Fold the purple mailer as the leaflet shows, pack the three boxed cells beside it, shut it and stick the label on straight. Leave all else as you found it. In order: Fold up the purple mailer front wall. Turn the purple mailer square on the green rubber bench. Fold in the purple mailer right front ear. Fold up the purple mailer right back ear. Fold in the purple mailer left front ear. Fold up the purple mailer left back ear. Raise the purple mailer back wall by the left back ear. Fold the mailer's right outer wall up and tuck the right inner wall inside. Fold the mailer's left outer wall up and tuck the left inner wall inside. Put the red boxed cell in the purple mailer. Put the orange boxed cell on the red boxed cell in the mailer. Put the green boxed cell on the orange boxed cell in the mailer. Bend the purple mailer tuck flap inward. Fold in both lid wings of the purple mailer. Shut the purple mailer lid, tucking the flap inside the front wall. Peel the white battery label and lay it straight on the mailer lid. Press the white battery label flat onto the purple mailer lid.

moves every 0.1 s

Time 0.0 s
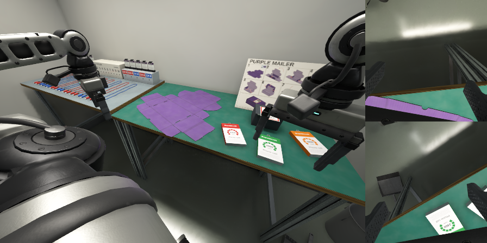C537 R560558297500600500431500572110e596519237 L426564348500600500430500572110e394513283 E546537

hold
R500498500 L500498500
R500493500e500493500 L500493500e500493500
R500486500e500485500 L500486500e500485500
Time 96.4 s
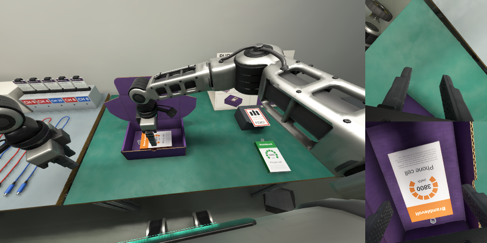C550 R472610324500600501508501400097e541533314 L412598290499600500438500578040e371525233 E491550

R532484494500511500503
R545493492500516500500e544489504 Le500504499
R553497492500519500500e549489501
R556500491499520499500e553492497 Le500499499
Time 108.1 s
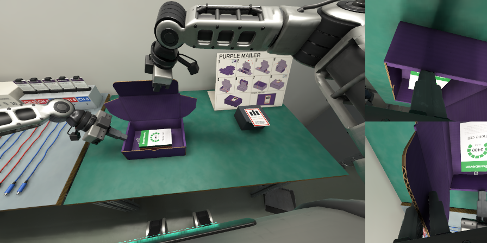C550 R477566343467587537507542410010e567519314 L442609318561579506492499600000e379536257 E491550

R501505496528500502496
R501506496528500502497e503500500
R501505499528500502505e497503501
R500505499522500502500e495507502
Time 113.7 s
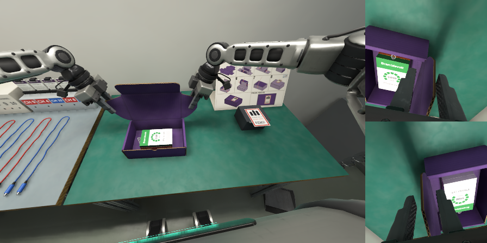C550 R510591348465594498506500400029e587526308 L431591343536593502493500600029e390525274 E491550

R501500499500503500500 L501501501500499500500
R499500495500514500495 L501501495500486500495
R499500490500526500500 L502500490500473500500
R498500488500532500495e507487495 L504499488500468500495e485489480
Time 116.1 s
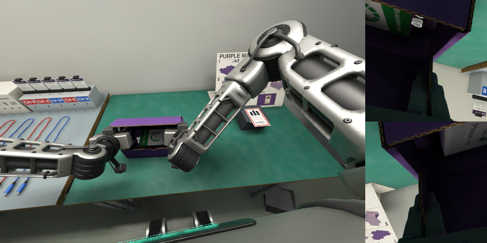C550 R500601327496554584400498496002e548526315 L443601323494554584400502492002e384537265 E491550

hold
hold
L500501499499500500500
hold
hold
L500501499499500500524
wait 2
L501500500
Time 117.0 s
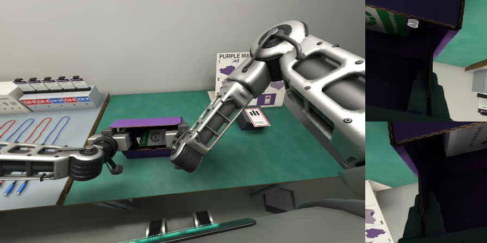C550 R500601327495554584400500493002e549526315 L443601323495554584400500495002e383538264 E491550

hold
hold
hold
hold
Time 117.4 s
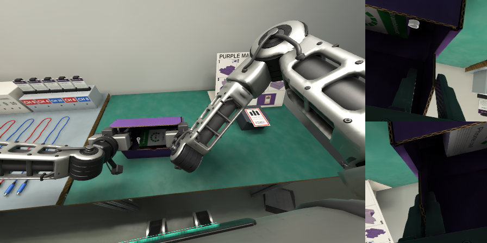C550 R500601327495554584400500493002e549526315 L443601323495555583400500495026e383538264 E491550

L500501498499500500500
L500506487494500500500e496504493
L500512476488499499500e494506489
L500514471486499499500e493502490
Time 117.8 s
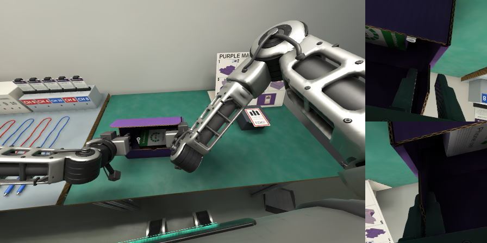C550 R500601327495554584400500493002e549526315 L443605316495565576400500494026e382539262 E491550

L497513472486500499500e495498490
L481508481491500499500e485496471
L463502492496502501503e479493452
L456495500493510508500
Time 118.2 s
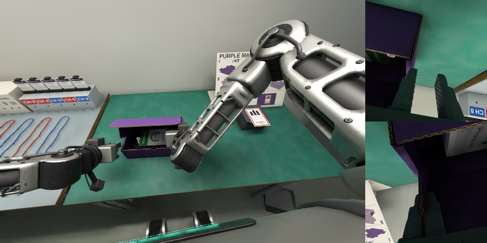C550 R500600327495554584400500493002e549526315 L433607309496573568400498497026e376537250 E491550

L459488506487519515512
R501504498500500500500 L471483508483524515500
R501505498501500500500 L481482507481526512527
R501506498502500500500 L490480506479527509500e502484505
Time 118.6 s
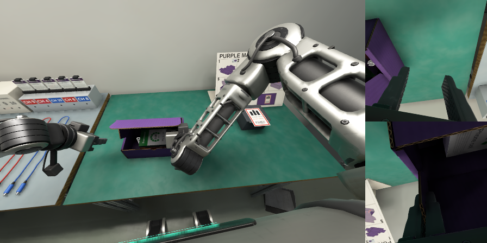C550 R500601327494552585400500493002e548527315 L421599313501588548408482534054e372527239 E491550

R501506498502500499500 L497480504478528507521
R501506498503500499500 L502479503477529505500
R501506498503500500500e497513499 L504478504476530504508
R501505498e502510500 L510479503474530502500
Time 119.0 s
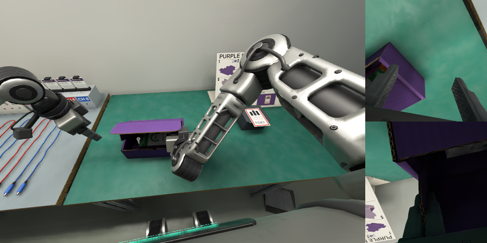C550 R500602326494546589400500493002e546531314 L421590315508599513433495574076e376519248 E491550

R501504499 L518482502473529498505
R501503499499500499500 L525484501473528495500
L529485501472527494506
R501503499 L529485502472526494500
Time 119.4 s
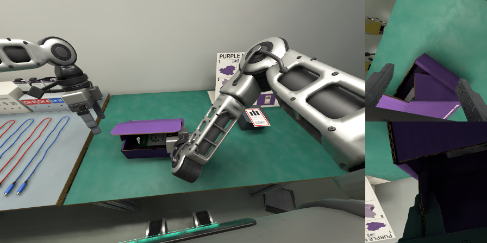C550 R500603326494545589400501493002e546533314 L431584315511596474464528589087e388515270 E491550

L529485503473525494500
L533488503479520495500
L540493503487513497500e541506530
L545497503493507499500e538502523
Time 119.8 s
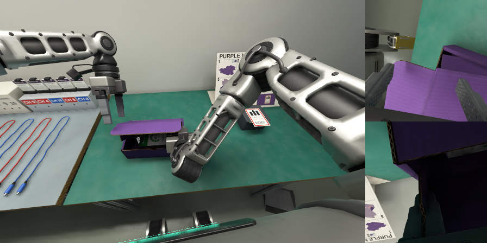C550 R500603326494545589400501493002e545533314 L448578317504581442494558581087e407518287 E491550

L549501503e535501518
L551503503
R501503499498500500524 L551503504
L540508503503499500500
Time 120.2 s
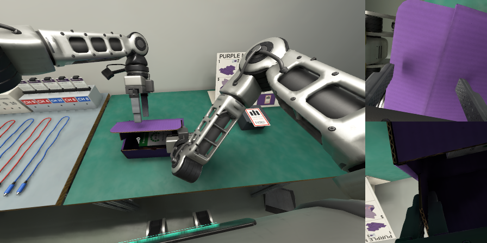C550 R500603326494546589400500493023e546533314 L470579318503581441495559581087e423520294 E491550

L524516500507500500500
R501503491496501499500 L510515499507500500500
R501507476491501499500 L503508500
R501509466487500499500e499508499
